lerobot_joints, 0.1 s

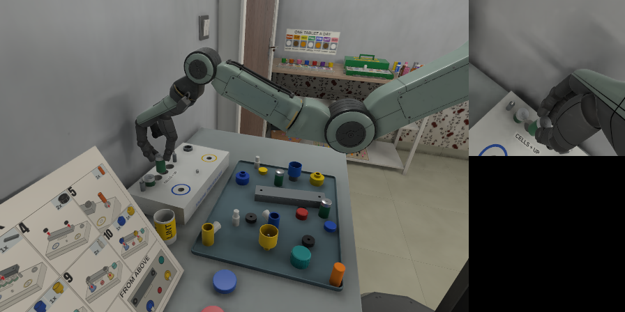R joints 4 47 67 -1 -78 1, 850 -42 930, -2 0 -100, 100 -10 -2, 17, tips 19 36 149, 31 72 150, 8 73 150, -14 52 67. Torso joints 594. Base. Camera 581 572 1291, 10 -87 -49, -99 -13 4
{"j1.pos": 4.3, "j2.pos": 47.0, "j3.pos": 66.8, "j4.pos": -0.8, "j5.pos": -77.6, "j6.pos": 1.0, "grip.pos": 15, "thumb_x.pos": 18.9, "thumb_y.pos": 36.1, "thumb_z.pos": 148.5, "index_x.pos": 31.0, "index_y.pos": 71.7, "index_z.pos": 150.3, "middle_x.pos": 7.6, "middle_y.pos": 73.3, "middle_z.pos": 149.9, "ring_x.pos": -14.1, "ring_y.pos": 51.7, "ring_z.pos": 67.3, "t1.pos": 593.9, "forward.pos": 0.0, "left.pos": 0.0, "turn_left.pos": 0.0}

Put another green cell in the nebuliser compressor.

{"j1.pos": 4.1, "j2.pos": 47.5, "j3.pos": 62.8, "j4.pos": -1.0, "j5.pos": -73.3, "j6.pos": 1.4, "grip.pos": 2, "thumb_x.pos": 20.7, "thumb_y.pos": 47.1, "thumb_z.pos": 145.7, "index_x.pos": 30.3, "index_y.pos": 65.0, "index_z.pos": 148.1, "middle_x.pos": 7.9, "middle_y.pos": 69.4, "middle_z.pos": 148.0, "ring_x.pos": -14.2, "ring_y.pos": 51.9, "ring_z.pos": 67.3, "t1.pos": 593.9, "forward.pos": 0.0, "left.pos": 0.0, "turn_left.pos": 0.0}
